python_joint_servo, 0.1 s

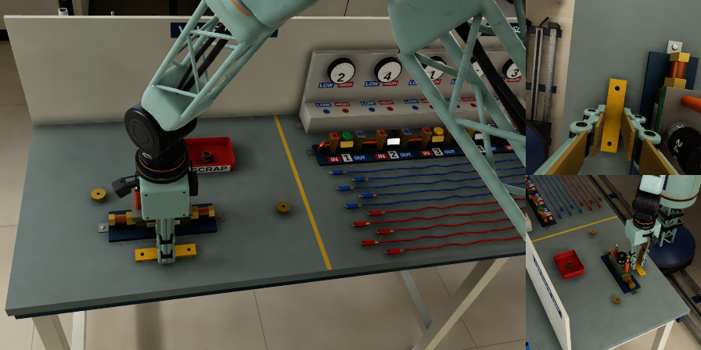R joints -42 50 101 0 29 -47, 618 537 26, 0 0 -100, 100 -1 0, 27. Torso joints 157. Camera 5 567 876, 66 -23 -71, -21 -97 12
arm.servo_j([-0.740, 0.868, 1.759, -0.002, 0.512, -0.824])
arm.gripper.move(0.027)
torso.move(0.157)

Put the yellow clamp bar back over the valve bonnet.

arm.servo_j([-0.740, 0.860, 1.760, -0.002, 0.519, -0.824])
arm.gripper.move(0.000)
